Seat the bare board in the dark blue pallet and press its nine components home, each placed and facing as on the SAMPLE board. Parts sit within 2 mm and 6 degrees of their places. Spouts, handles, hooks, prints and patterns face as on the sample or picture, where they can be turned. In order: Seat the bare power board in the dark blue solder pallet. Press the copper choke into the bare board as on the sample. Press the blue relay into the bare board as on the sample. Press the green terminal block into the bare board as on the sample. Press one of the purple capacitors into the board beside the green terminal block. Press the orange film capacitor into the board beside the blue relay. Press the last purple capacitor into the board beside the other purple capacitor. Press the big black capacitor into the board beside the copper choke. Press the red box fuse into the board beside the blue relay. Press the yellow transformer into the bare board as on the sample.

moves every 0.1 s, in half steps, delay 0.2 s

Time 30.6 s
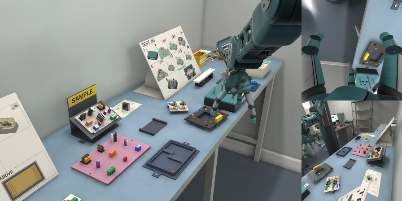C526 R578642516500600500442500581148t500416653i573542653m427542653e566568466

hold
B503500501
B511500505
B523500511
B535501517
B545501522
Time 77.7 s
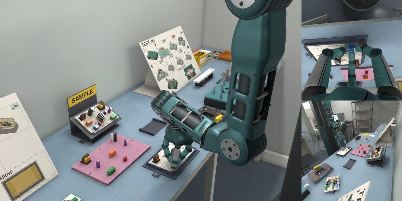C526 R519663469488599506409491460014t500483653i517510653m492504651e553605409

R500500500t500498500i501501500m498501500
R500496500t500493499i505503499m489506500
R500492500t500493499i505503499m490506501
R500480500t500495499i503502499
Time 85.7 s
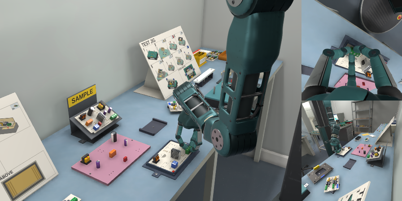C526 R535664491498600498446497416011t500488651i513507652m487507653e549604415

Rt500498500i501501500m499501500
R500498500t500494500i504502500m495503500
R500496500t500494501i505503500
R500490500t500495501
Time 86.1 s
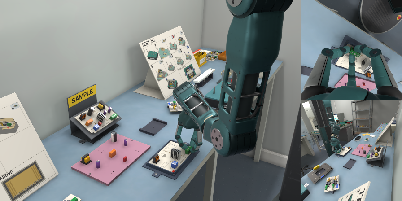C526 R535664491498600498446497416016t500485651i515508652m485509653e549604415

R500474500i502501500
R497460500
R488450502500498500500t500499500
R473448504500496500500
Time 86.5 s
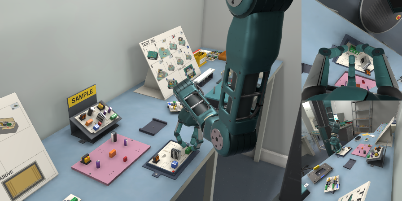C526 R535659491498600498446497416025t500480652i518511652m481511653e549604415

R435458512500492500500
R396474518500488500500
R368488522502484499500
R357496524502482499500
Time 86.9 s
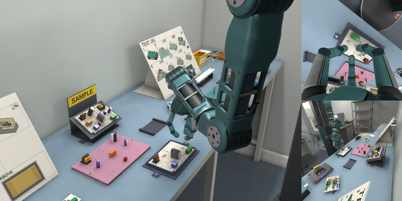C526 R522650493498600498451498413026t500479652i518511652m481511653e545604422

R351500523502480499500
R354502523502482499500
R371512520501484502500
R397524516501486502500
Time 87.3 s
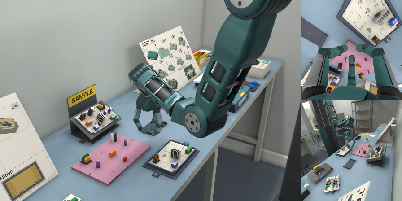C526 R491650498501600499463500407026t500479652i518511652m481511653e529598434

R436536511
R471538506501496502500
R496532501
R500518500
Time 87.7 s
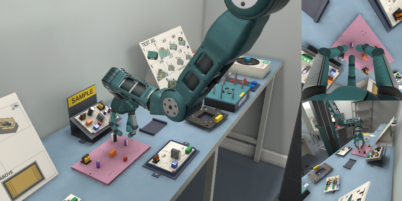C526 R476657501501600500470500405026t500479652i518511652m481511653e519593440

hold
hold
hold
R503506500t500504500i496498500m505497500
